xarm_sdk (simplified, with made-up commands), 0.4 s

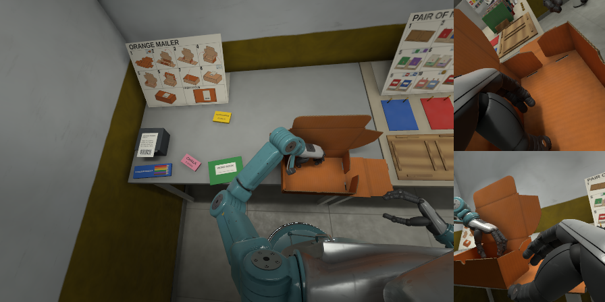R 255 -164 889, 17 90 -39, 93 -2 36, 43, tips 15 18 125, 21 76 125, 4 76 126. L 413 67 866, -11 -3 -99, -25 97 0, 49, tips 15 -15 124, 21 -79 125, 4 -79 125. Base. Camera 149 251 1648, 37 16 -91, 5 -99 -15
right.set_servo_cartesian([255.5, -163.8, 888.6, 137.8, -57.8, 126.2])
right.set_gripper_position(382)
right.move_thumb(15.3, 17.7, 124.7)
right.move_index(21.5, 75.8, 125.4)
right.move_middle(3.9, 75.9, 125.8)
left.set_servo_cartesian([413.1, 66.9, 866.0, 179.9, -6.4, -165.5])
left.set_gripper_position(436)
left.move_thumb(14.8, -14.8, 124.0)
left.move_index(21.0, -78.6, 125.3)
left.move_middle(4.0, -79.5, 125.0)
base.move(0.0, 0.0, 0.0)

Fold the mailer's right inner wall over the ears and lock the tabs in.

right.set_servo_cartesian([242.3, -183.7, 852.3, 144.2, -70.5, 108.1])
right.set_gripper_position(381)
right.move_thumb(15.4, 17.4, 124.7)
right.move_index(21.4, 75.8, 125.4)
right.move_middle(3.9, 75.9, 125.7)
left.set_servo_cartesian([418.8, 63.2, 834.3, 179.9, -6.2, -165.5])
left.set_gripper_position(454)
left.move_thumb(14.7, -13.5, 123.9)
left.move_index(21.0, -79.5, 125.2)
left.move_middle(4.0, -80.0, 124.9)
